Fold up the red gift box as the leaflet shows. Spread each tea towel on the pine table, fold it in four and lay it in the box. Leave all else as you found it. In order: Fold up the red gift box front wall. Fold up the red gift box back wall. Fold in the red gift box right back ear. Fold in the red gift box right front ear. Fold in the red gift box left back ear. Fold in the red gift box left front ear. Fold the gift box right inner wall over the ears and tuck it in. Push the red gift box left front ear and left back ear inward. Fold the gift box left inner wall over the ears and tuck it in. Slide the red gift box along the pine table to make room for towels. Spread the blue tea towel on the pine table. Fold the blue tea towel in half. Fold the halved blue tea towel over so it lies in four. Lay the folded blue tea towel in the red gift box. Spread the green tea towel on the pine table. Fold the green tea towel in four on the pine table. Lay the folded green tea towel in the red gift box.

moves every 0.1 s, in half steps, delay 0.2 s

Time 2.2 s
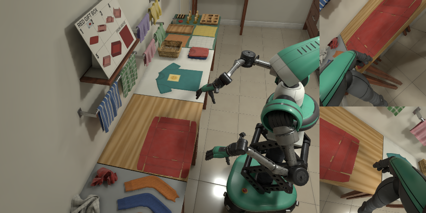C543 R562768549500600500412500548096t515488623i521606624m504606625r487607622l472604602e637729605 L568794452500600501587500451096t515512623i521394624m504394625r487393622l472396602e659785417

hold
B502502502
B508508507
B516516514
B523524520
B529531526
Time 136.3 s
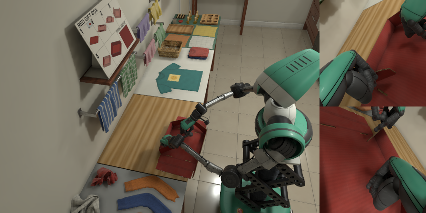C543 R527820519492600496410491458000t521544580i519538620m506543575r490540566l478539560e624775578 L499808488496600506550507413000t521456580i517451625m506457575r490460566l478461560e577782416

Ri500501501
Ri500499500 L500500497i500501500
L500498487
Ri500500499 L498496475
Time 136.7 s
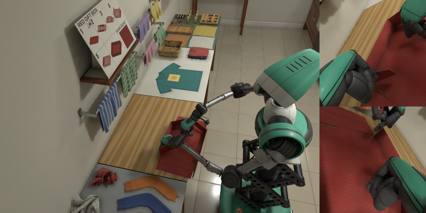C543 R528820519492600496410492458000t521543581i519537620m506543575r490540566l478539560e624775578 L500808488496600506550507413000t521456580i517452625m506457575r490460566l478461560e577782416

Ri499503501 L495496462
L492494451
Ri498506503 L485490446
Ri498507503 L480486446
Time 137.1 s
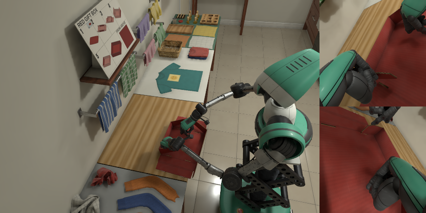C543 R527821519493600496410492458000t521544580i519537620m506543575r490540566l478539560e624775578 L499807480496600506550507413000t521456580i517452624m506457575r490460566l478461560e578782411

L477484449
L480484452
Ri498507503 L500484450
L525488448
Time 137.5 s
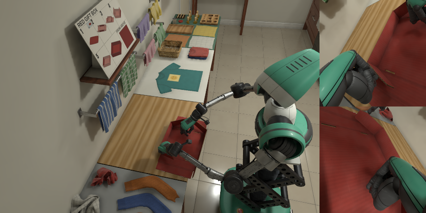C543 R528820519493600496410492458000t521544580i519538620m506543575r490540566l478539560e624775578 L495804470496600506549507413000t521456580i517452624m506457575r490460566l478461560e577780406

Ri498508504 L543492452
L549496460500502500500
L550496466500504500500
Ri498507503 L551498467501506498500
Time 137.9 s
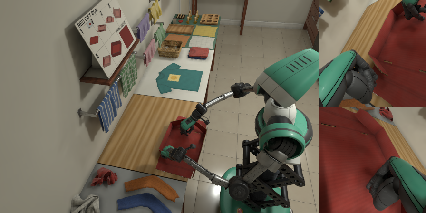C543 R528820519493600496410492458000t521544580i519539621m506543575r490540566l478539560e624775578 L503802460496600506549507413000t521456580i517452624m506457575r490460566l478461560e584782397

L554500470501508498500
L556500471501508498500
Ri498508503 L556500474500508500500
L556502477500506500500
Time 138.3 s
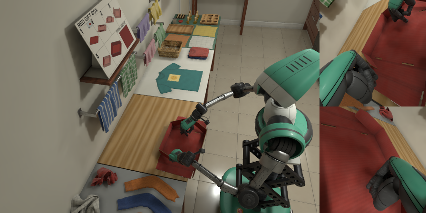C543 R528820519493600496410492458000t521544580i519539621m506543575r490540566l478539560e624775578 L514802453496600507545508411000t521456580i517452624m506457575r490460566l478461560e592784387

Ri497509503 L558504478501504498500
Ri497511504 L559504476
L559506476
Ri497511504 L556510480
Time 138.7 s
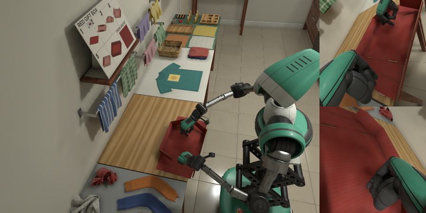C543 R528820519493600496410492458000t521544580i519540621m506543575r490540566l478539560e624775578 L527802449495600508542509410000t521456580i517452624m506457575r490460566l478461560e603784380

L552520481498500499500
L543528484
L527536489
L511542496
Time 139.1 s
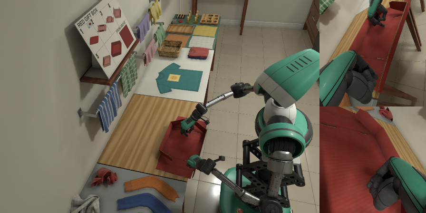C543 R528820519493600496410492458000t521544580i518542621m506543575r490540566l478539560e624775578 L538806445496600508542509410000t521456580i517452624m506457575r490460566l478461560e615784374

Ri497508504 L500538500
L495530503
Ri498507503 L495516503
Ri498507502
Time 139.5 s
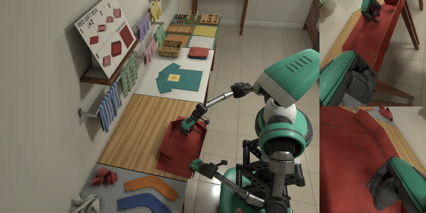C543 R528820519492600496410492458000t521544580i518541622m506543575r490540566l478539560e624775578 L539813444496600508542509410000t521456580i517452624m506457575r490460566l478461560e618785375

Ri498507503 L498500499
hold
Ri498507503 L497500500
L490500502
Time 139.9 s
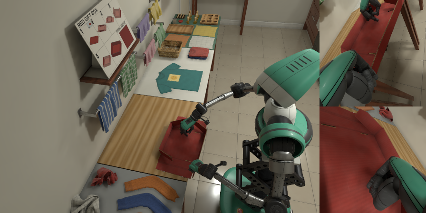C543 R528820519492600496410492458000t521544580i519540622m506543575r490540566l478539560e624775578 L539814444496600508542509410000t521456580i517452624m506457575r490460566l478461560e618785375

L482498506
Ri498508503 L474496509
L468496513
L466494516
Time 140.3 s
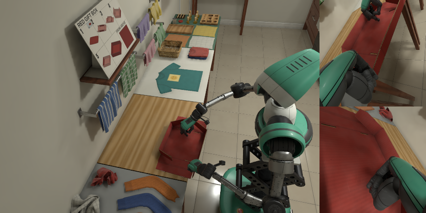C543 R528820519492600496410491458000t521544580i518541621m506543575r490540566l478539560e624775578 L536814445496600508542508410000t521456580i517452624m506457575r490460566l478461560e615785376

L465494517
L465492520
L467492524
L470492530
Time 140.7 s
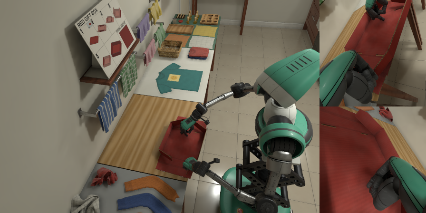C543 R528820519492600496410491458000t521544580i518542622m506543575r490540566l478539560e624775578 L529812449496600507542508410000t521456580i517453624m506457575r490460566l478461560e607786380

L473492532
L479492534
Ri498506502 L482494537
L486494538
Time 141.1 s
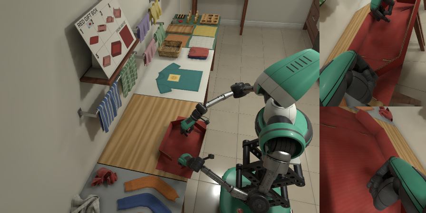C543 R528820519492600496410491458000t521544580i518542622m506543575r490540566l478539560e624775578 L523810455496600507542508410000t521456580i517453624m506457575r490460566l478461560e600786385

L492494540
Ri498505502 L496496541
L499498541
L503498539
